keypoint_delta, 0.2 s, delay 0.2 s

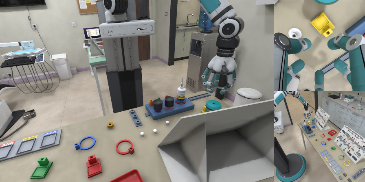R 342 324 575, -1 100 1, -21 -1 98, 56, tips 0 -36 146, 34 -11 146, 21 29 146, -21 29 146, -34 -11 146. Base. Camera 1319, -3 48 88, 100 7 0

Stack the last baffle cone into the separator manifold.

R561562474505499496499500503t500500500i500500500m500500500r500500500l500500500 B500500500
